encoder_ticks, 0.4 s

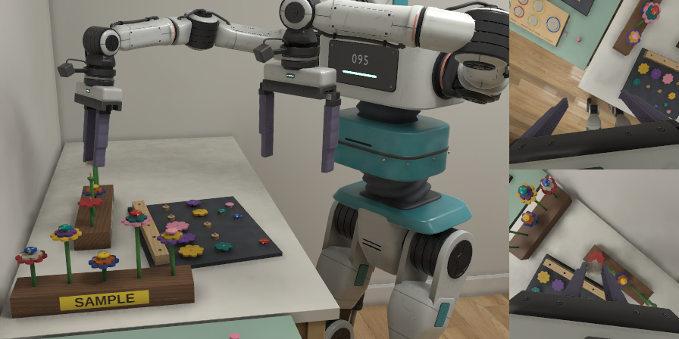R joints 104 31 -111 50 106 -79 14, 650 -316 202, 15 2 -99, 5 -100 -1, 36. L joints 113 33 -96 95 -71 95 -108, 460 138 281, 0 0 -100, 17 -99 0, 128. Torso joints 380. Camera 1198 937 602, -60 -74 -30, -78 62 1
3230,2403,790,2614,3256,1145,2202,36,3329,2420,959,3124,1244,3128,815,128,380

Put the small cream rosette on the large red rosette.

3204,2381,800,2558,3247,1152,2175,26,3328,2420,959,3124,1244,3128,815,128,380
